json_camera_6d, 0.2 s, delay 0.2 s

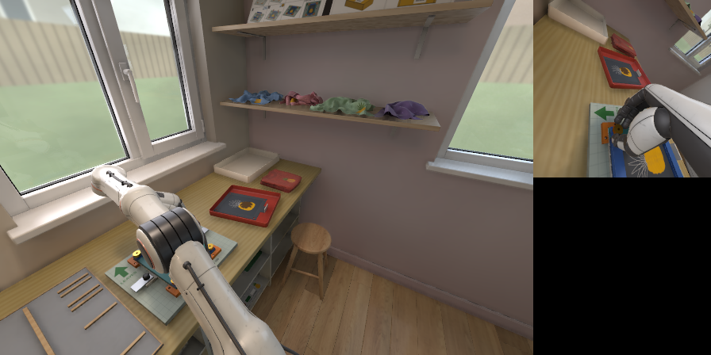R -389 195 844, 1 88 48, 88 -23 42, 21, tips 21 45 177, 34 87 178, 9 87 177, -15 61 79, -31 60 72. Base. Camera 1452, 0 -87 -49
{"arm": {"position": [-0.389, 0.195, 0.844], "rotation": [-0.477, -0.422, 0.771, 0.879, -0.235, 0.415], "gripper": 0.021, "thumb": [0.021, 0.045, 0.177], "index": [0.034, 0.087, 0.178], "middle": [0.009, 0.087, 0.177], "ring": [-0.015, 0.061, 0.079], "little": [-0.031, 0.060, 0.072]}, "base": [0.000, 0.000, 0.000]}

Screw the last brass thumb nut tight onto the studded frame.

{"arm": {"position": [-0.389, 0.195, 0.844], "rotation": [-0.477, -0.421, 0.771, 0.879, -0.235, 0.415], "gripper": 0.038, "thumb": [0.021, 0.036, 0.176], "index": [0.034, 0.096, 0.178], "middle": [0.009, 0.095, 0.177], "ring": [-0.015, 0.058, 0.086], "little": [-0.030, 0.055, 0.080]}, "base": [0.000, 0.000, 0.000]}
